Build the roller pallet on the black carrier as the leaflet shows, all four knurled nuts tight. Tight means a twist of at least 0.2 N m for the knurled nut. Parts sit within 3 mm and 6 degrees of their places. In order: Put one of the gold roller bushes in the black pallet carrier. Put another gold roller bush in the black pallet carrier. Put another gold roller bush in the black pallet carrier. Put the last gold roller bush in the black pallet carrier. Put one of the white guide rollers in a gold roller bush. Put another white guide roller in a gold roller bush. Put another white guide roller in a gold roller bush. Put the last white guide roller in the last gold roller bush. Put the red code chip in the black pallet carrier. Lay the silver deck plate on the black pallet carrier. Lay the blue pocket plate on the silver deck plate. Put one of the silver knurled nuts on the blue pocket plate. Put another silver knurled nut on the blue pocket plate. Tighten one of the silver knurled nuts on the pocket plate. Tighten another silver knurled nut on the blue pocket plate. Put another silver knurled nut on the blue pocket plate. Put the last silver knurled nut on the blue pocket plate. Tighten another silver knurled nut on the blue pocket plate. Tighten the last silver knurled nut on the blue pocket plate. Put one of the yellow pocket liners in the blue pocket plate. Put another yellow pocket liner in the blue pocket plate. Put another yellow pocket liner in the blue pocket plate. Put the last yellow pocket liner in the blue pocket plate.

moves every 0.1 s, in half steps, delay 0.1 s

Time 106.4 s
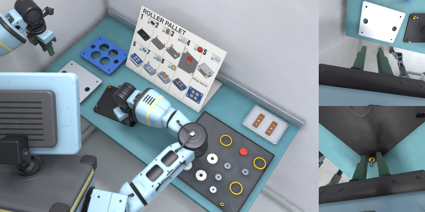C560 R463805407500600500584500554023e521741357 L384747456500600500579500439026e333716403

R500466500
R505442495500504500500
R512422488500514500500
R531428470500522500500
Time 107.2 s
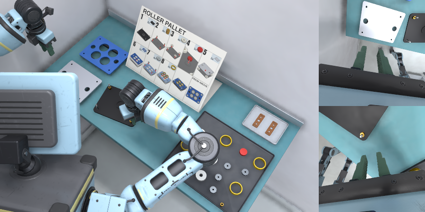C560 R476788395500600501594500535023e532735338 L385747456500600500579500439026e333716403

R576500426498528500500
R576500426498528500500
R578500427500528500500
R578500427500528500500
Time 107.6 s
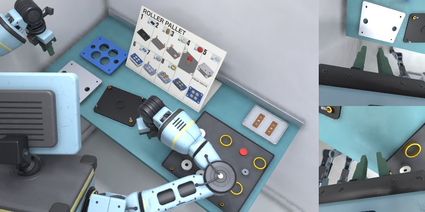C560 R490788381500600500599500517023e539739322 L384747456500600500579500439026e333716403

R576500426500528500500
R576500426498528500500
R576500426498528500500
R575502428500528500500
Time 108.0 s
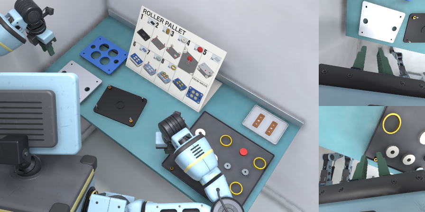C560 R506787364500600501600500496023e542746297 L384747456500600500579500439026e333716403

R575502428500528500500
R578500427498528500500e473538409
R578500427498528500500e470532415
R575502428500528500500e466508416
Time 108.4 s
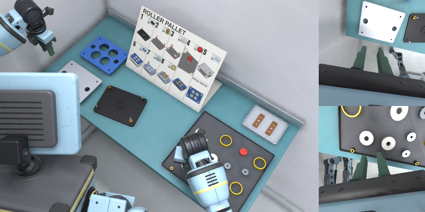C560 R523788348500600500597500475023e537753275 L384747456500600500579500439026e333716403

R575502428500528500500e464486418
R575500428500528500500e459470425
R575502428500528500500e459458433
R570518436498526500500e463460446
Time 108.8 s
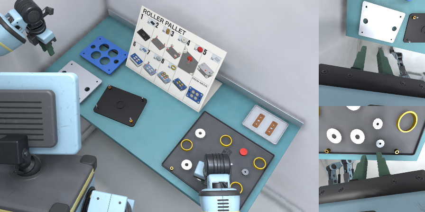C560 R539788331499600501589501455023e529751257 L384747456500600500579500439026e333716403

R556542448500526500500e470482459
R537554467500520498500e480500473
R516552484500510498500e491502491
R503536496e498500500
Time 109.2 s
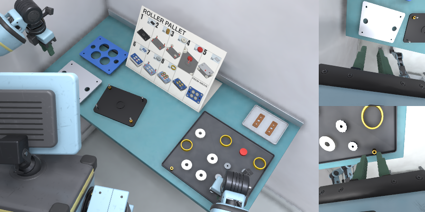C560 R551795319500600501580501440023e522747248 L385747456500600500579500439026e333716403

R498516502e500504500
hold
R500500500
hold
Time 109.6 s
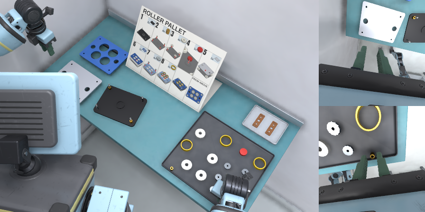C560 R551800319500600500579500439023e522747248 L384747456500600500579500439026e333716403

R502504502
R504514503
R504522503
R502524502
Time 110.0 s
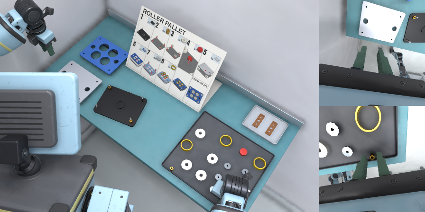C560 R552801319500600500579500439023e522747248 L384747456500600500579500439026e333716403

R500522502
R500516500
R500510500
R500504500
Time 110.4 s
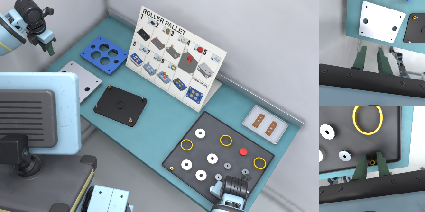C560 R552806319500600500579500439023e523747249 L384747456500600500579500439026e333716403

R500502500
hold
hold
R500502500500502500477
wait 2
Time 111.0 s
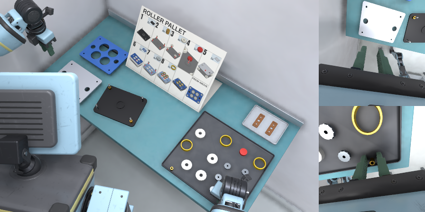C560 R552806319501600500579500439011e523747249 L384747456500600500579500439026e333716403

hold
R500490500
R500470500
R495444503e500500500
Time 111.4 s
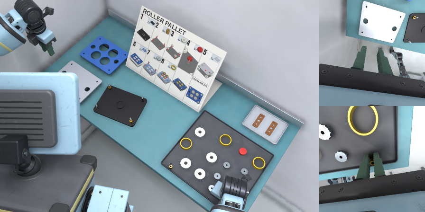C560 R552805319500600500579500438011e523747249 L384747456500600500579500439026e333716403

R487422508e505500507
R468424526e515498520
R445448546e524494532
R426474560498498502500e530496541
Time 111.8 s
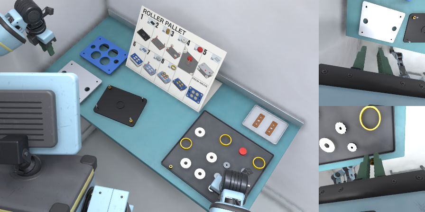C560 R549791322501600501579500438011e524746250 L384747456500600500579500439026e333716403

R420490563e533498549
R418498565e536500560
R420500565e536502568
R419500567
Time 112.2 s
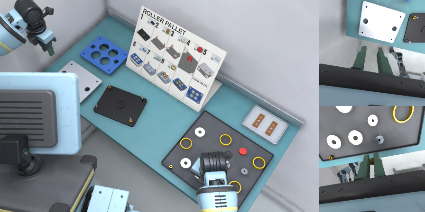C560 R530787338500600500579500439011e533746265 L384747456500600500579500439026e333716403

R419500567
R417500567
R418500565500500500500
R420500565
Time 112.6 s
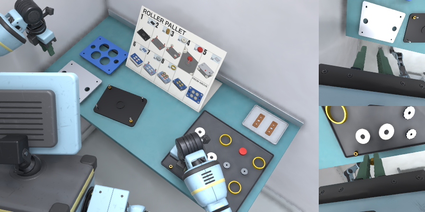C560 R513788353500600500579500439011e540746285 L384747456500600500579500439026e333716403

R419500567
R419500567
R419500567
R421498567e484502619
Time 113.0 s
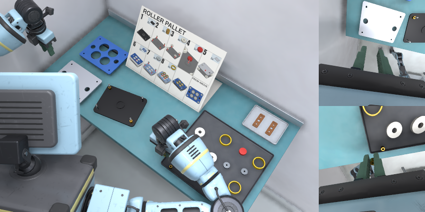C560 R497788366500600500579500439010e542747305 L384747456500600500579500439026e333716403

R419498567e472496619
R419500567e465498614
R420500565e458496607
R420500565e448498604
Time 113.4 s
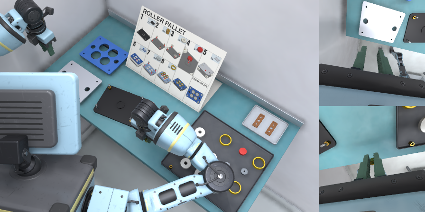C560 R478788383500600500579500439011e534747337 L384747456500600500579500439026e333717403

R419498567
R419500567500500500500
R419500569
R419500569
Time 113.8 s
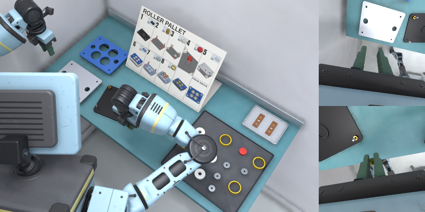C560 R463788395500600499579500439011e524747353 L384747456500600500579500439026e333716403

R419500567
R419498567e420488565
R419498567
R419500567
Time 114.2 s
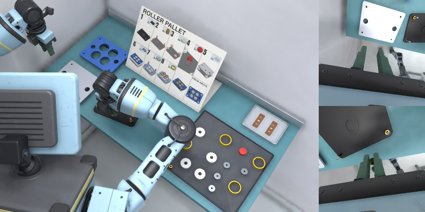C560 R445788410500600499579499439011e508746369 L384747456500600500579500439026e333716403

R424506564
R438512553
R461520535
R481520519
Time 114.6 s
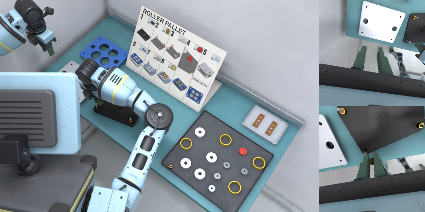C560 R429789423500600499579499439011e490746379 L384747456500600500579500439026e333716403

R495510507502500500500
hold
hold
R502510500
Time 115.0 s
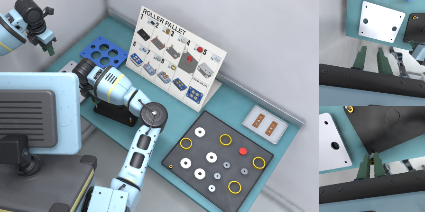C560 R427792426500600500579500439010e487747380 L384747456500600500579500439026e333716403

R504520501
R502532500
R500538500e504514499
R500544500e504516499
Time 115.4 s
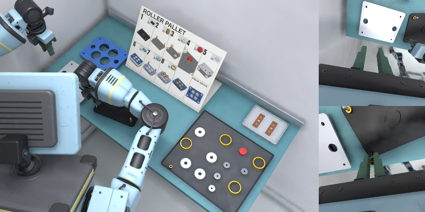C560 R427797426500600500579500439011e488750380 L384747456500600500579500439026e333716403

R502542502
R500534502
R500524500
R500514500
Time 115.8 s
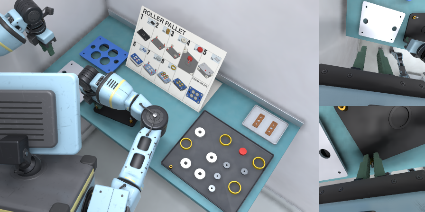C560 R427805426500600500579500439011e488754380 L384747456500600500579500439026e333716403

hold
hold
hold
R500500500500500500513
hold
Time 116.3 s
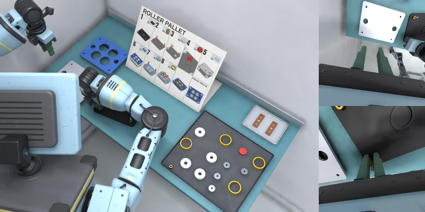C560 R427806426500600500579500439010e488754380 L384747456500600500579500439026e333716403

hold
hold
R500488500
R500468500
